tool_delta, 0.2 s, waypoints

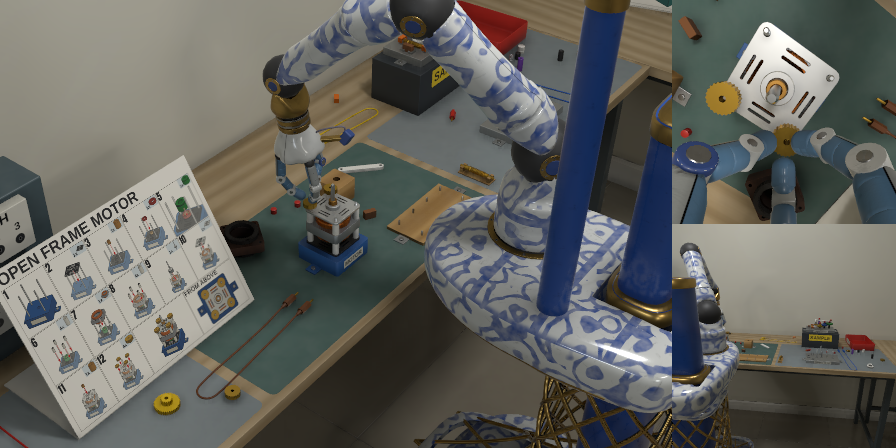R -51 1103 1518, 15 99 1, -55 9 -83, 13, tips 0 -15 147, 13 8 147, -13 7 146. Base. Camera 1257, 0 61 79, 100 0 0

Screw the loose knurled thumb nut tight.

R499501506501500420501t500501500i500500500m500500500 B500500500
